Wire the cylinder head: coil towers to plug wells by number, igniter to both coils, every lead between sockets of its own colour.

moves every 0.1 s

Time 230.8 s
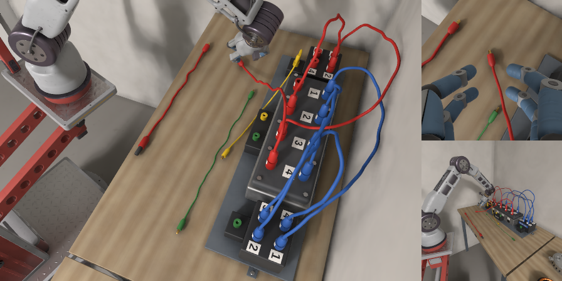C557 R531684448496583556599495515040t518472646i518528646m482528647r482472647e456578426

R502512525509508506500
R501509514505505503500
hold
hold
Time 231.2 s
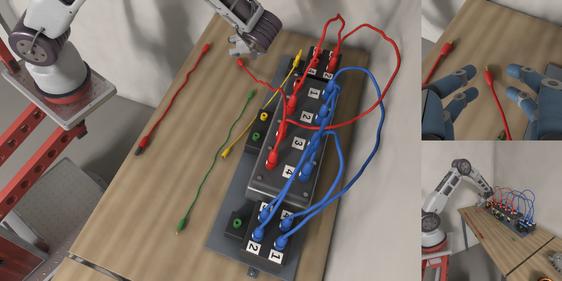C557 R532688455497578563600499506040t518472646i518528646m482528647r482472647e459581427

R500500499
hold
R500501500501499500500t500501500i500499500m500498500r500502500
R500506502502497501500t500505500i500495500m500494500r500506500
R499512504503494501500t500508500i500492500m500491500r500509500
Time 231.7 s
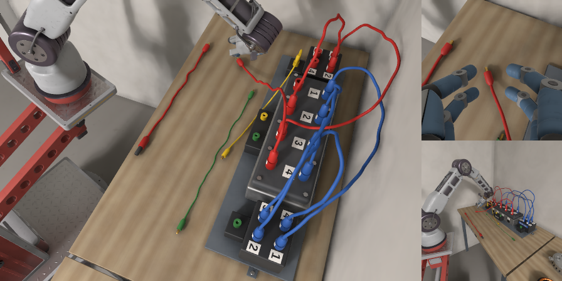C557 R532688455496577564600499508037t518474646i518527646m482526647r482474647e460582426

R499521506505490502500t500510500i500489500m500494500r500507500
R499526507507487502500t500504500i500495500m500494500r500505500
R499530507507486502500t500504500i500495500m500495500r500505500
R499527506507486501500t500504499i500494498m500492498r500508498
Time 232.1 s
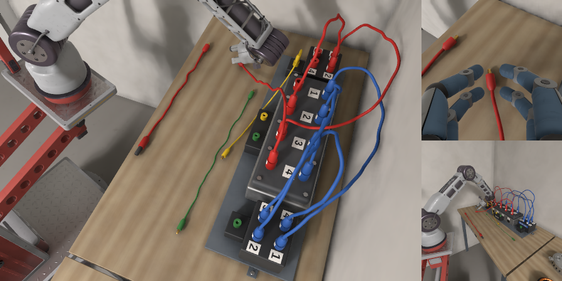C557 R531698458483571568597500524020t518482646i518518647m482518647r482481647e469592426

R500523504505490501500t500515494i500478491m500478490r500522490
R500518501503495501500t500500501i500499500m500498500r500501500
R500511500t500496502m500506503r500494503
R500507500i500510504m500509504r500491504
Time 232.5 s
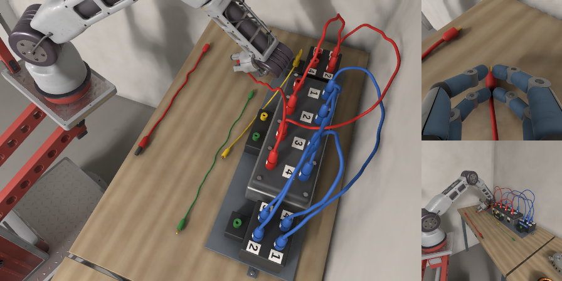C557 R531705459476568570594500533008t518486646i518511645m482511645r482488645e475600425

Ri500505502
R500501500
hold
hold
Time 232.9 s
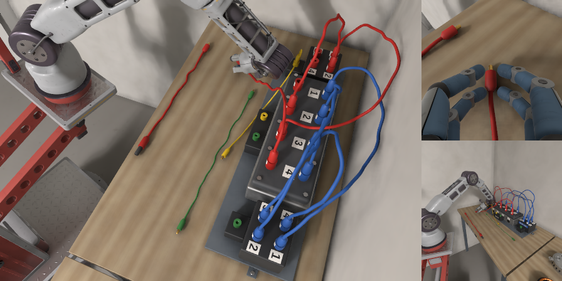C557 R531706459476568570594500533015t518484647i518516647m482515647r482484647e475601425

hold
hold
R499498500
R498497500
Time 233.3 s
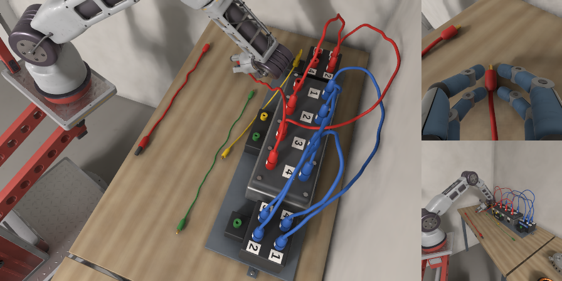C557 R530706459476568570595500533016t518484647i518516647m482516647r482484647e475600425

hold
hold
hold
R500502500
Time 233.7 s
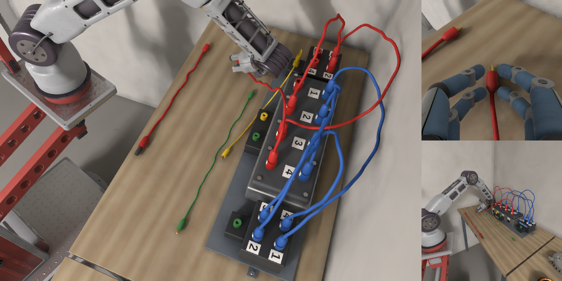C557 R530705459476568570595500533016t518484647i518516647m482516647r482484647e474600425

R500503500
hold
hold
hold
Rt500492500i500509500m500481491r500520491
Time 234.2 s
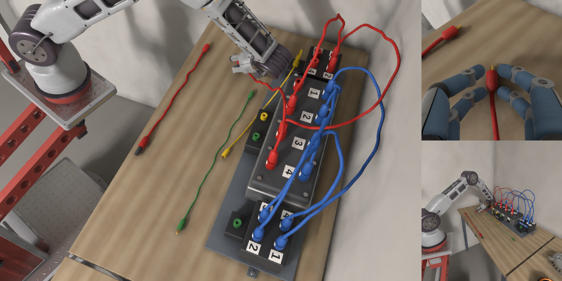C557 R530706459476568570595500533016t518484647i518516647m482516647r482484647e475600425

Rm500480491
Rm500481490r500519490
Rm500481490r500519490
hold
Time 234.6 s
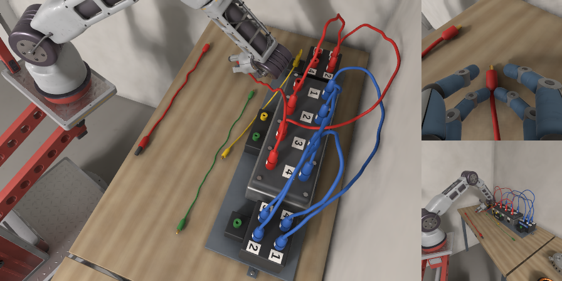C557 R530706459476568570595500533032t518476647i518524647m482510644r482490644e475600425

hold
hold
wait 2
R500497500
R500492500499500499500
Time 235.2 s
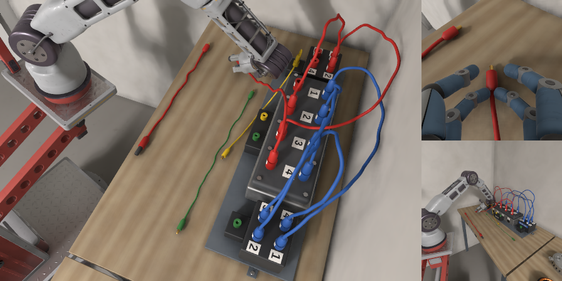C557 R530705459476568570595500533032t518476647i518525647m482510644r482490644e474600425

R499483500497499494500
R498476501494498490500
R499471501491496486500
R503471501489495484500
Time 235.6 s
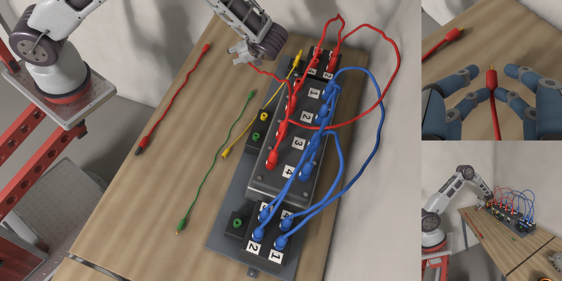C557 R530696459485577562592489537032t518476647i518525647m482510644r482490644e467590428

R509473499489495484500
R514477497489495484500
R518480496489494485500
R519480495489493485500
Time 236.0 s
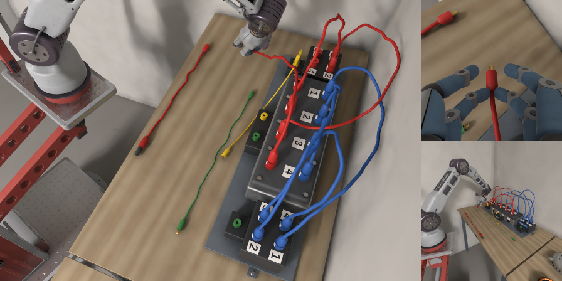C557 R536687457498588548585477547032t518476647i518525647m482510644r482490644e459580432

R521482494489493485500
R521482494489492485500
R521483495488492486500
R521483494488491486500
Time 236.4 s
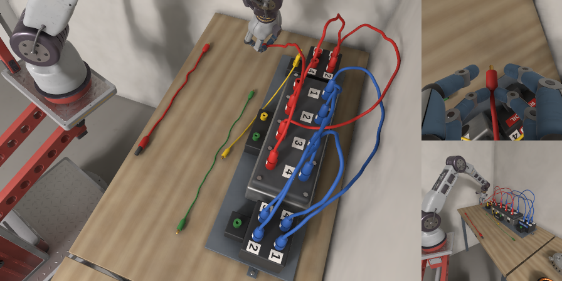C557 R545680454511594533574470560032t518476647i518525647m482510644r482490644e455577435

R521484494488491487500
R522484493488491487500
R522484493488490488500
R523485493487489488500
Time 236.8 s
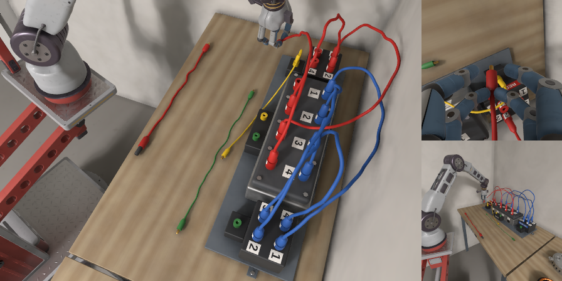C557 R554674450523595519559470575032t518476647i518525647m482510644r482490644e453575437

R524487493487489489500
R525487492487489489500
R525489491487489490500
R526490491487489490500
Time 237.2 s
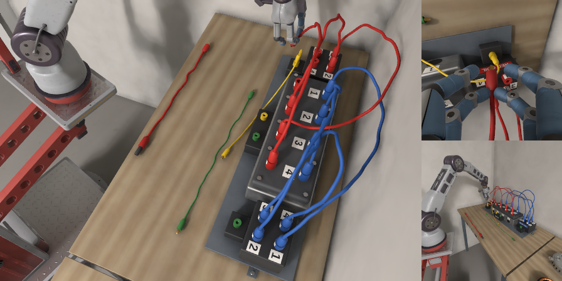C557 R565669446535594506543479588032t518476647i518525647m482510644r482490644e454576439

R527494492487489491500
R528497491486488492500
R527505492486488492500
R524510493487489493500
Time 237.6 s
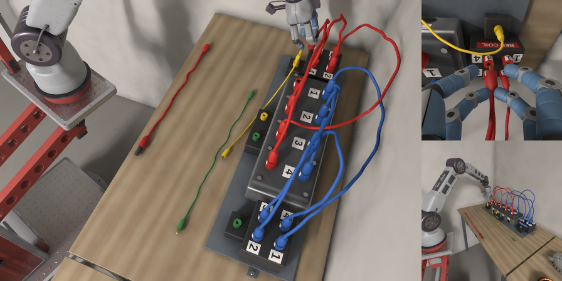C557 R576669442544590495526492596032t518476647i518525647m482510644r482490644e458580441

R517512495490492495500
R510509497493495497500
R504505499
R501502500499499499500
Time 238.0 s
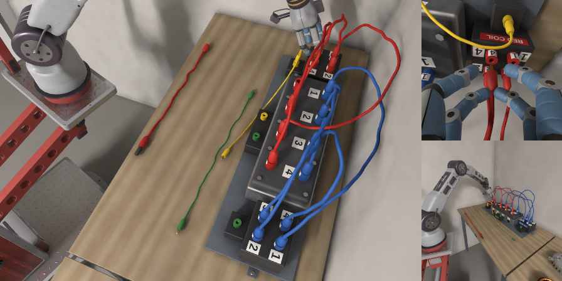C557 R580672441548587491519500598032t518476647i518525647m482510644r482490644e461583442

hold
hold
hold
R500503500500500499500
R500505501
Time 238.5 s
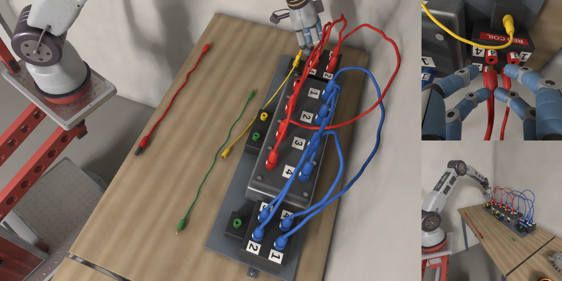C557 R580672441548587491519500598032t518476647i518525647m482510644r482490644e461583441

R500507501500500498500
R500508500
R500508500
R500509500
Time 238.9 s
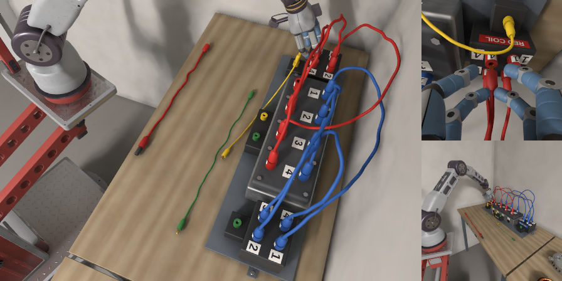C557 R580676441550586491519499598032t518476647i518525647m482510644r482490644e461583442

R500511500
R500514500
R500513500
R500513500
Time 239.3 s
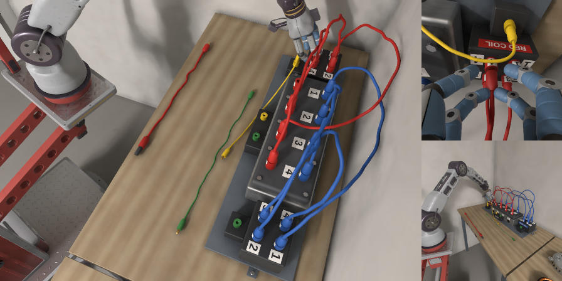C557 R580679441551586491519499598032t518476647i518525647m482510644r482490644e462584442

R499513500
R499515500
R499515500
hold
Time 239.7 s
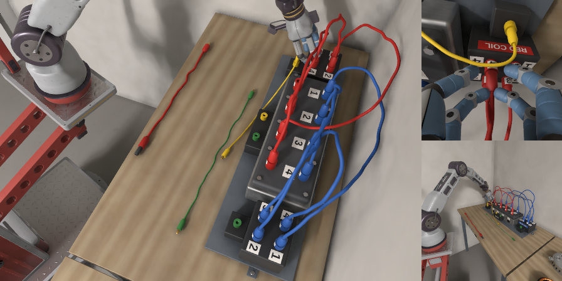C557 R580680441552585491519499598032t518476647i518525647m482510644r482490644e463584442

R499507500
R499502500
R499499500
R500497500
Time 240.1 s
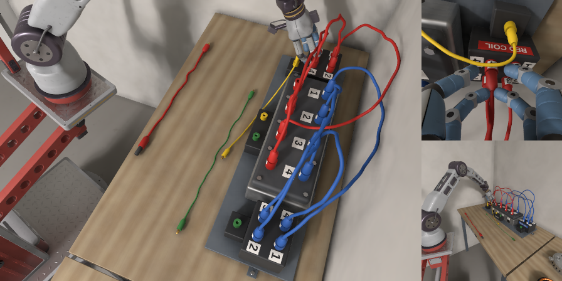C557 R580680441550586491519499598032t518476647i518525647m482510644r482490644e463584442

hold
hold
Rt500502500i500498500m500505502r500495502
hold
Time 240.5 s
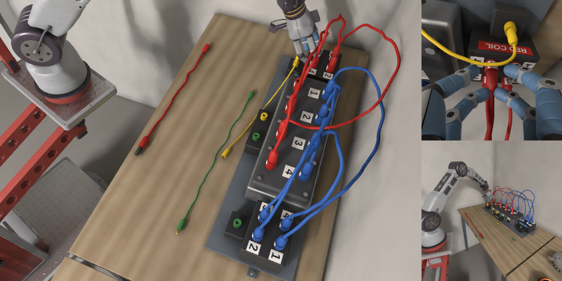C557 R580680441550586491519499598031t518477647i518524647m482511645r482489645e463585442

Rt500504499i500493498m500499500r500501500
R498499500t500503500i500497500m500508501r500492501
R496499500i500498500r500493501
R492494501
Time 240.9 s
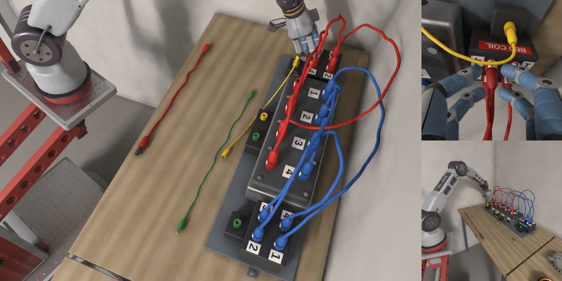C557 R579679441550586491519499598024t518480646i518520646m482518646r482482646e462584442

R488490502500501501500
R483481504504504502500
R481474505508508505500
R478471506512511507500
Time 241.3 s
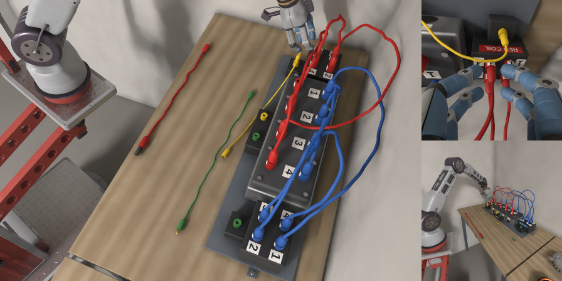C557 R572671443546589494526493596023t518480647i518520646m482520646r482480646e457578442

R476475508513512508500
R472479510514513508500
R470485512514513508500
R468490513514513508500
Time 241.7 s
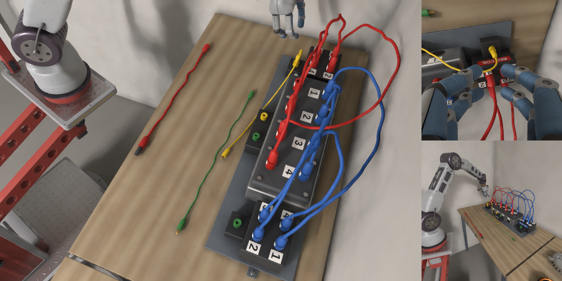C557 R561663448537593504544479587023t518480647i518520646m482520646r482480646e449572441

R468493514514513508500
R468497514515513508500
R468500513515513508500
R468503513515513508500
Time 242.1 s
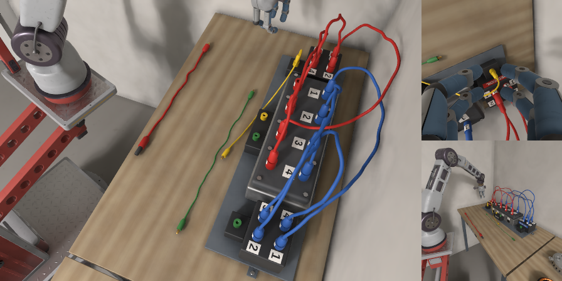C557 R548662454530594517562467571023t518480647i518520646m482520646r482480646e442567440

R469505513514513508500
R470508513514512509500
R470510512514512509500
R470511512515513508500
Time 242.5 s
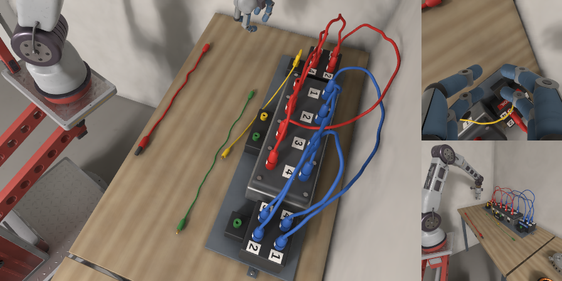C557 R535665460524592531577463552023t518480647i518520646m482520646r482480646e436564439

R470511512514513508500
R471512512514513508500
R472513511514513508500
R472514511515513508500
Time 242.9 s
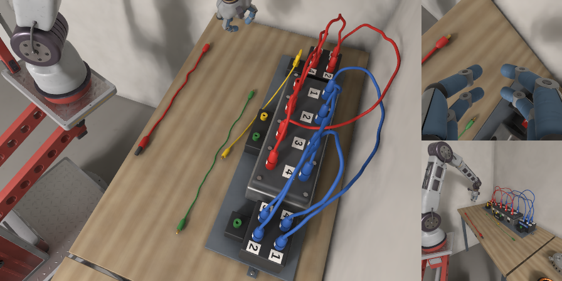C557 R524670466522587545588463528023t518480647i518520646m482520646r482480646e432562437

R472515511515513508500
R472515511514513508500
R472516510514512508500
R473518509514512508500
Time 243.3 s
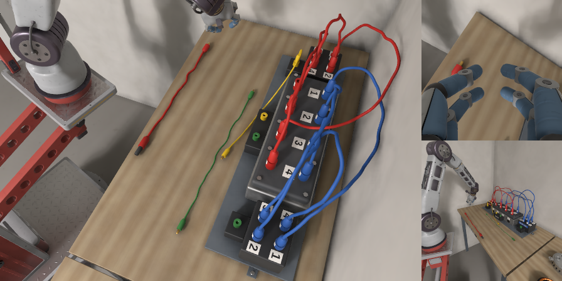C557 R512676471523578558595469504023t518480647i518520646m482520646r482480646e429561436

R474519509514513508500
R475521509514513508500
R476523508515513508500
R479526507515513508500
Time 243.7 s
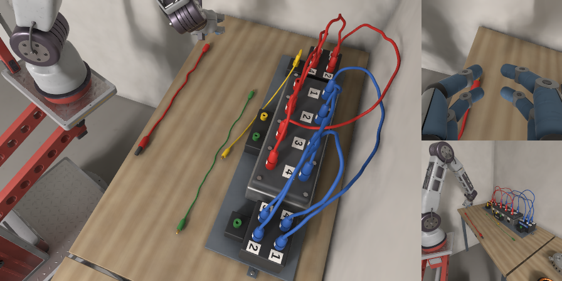C557 R502684475527568568596480481023t518480647i518520646m482520646r482480646e432562435

R481528506514513508500
R486531504514513507500
R491532502513512507500
R496527500511510506500
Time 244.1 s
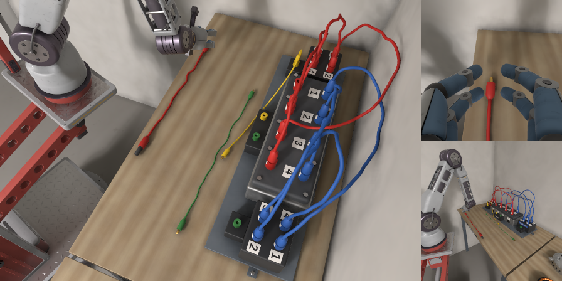C557 R497696477534558575592495462023t518480647i518520646m482520646r482480646e444569433

R499518499507507504500
R501509498504504502500
hold
hold
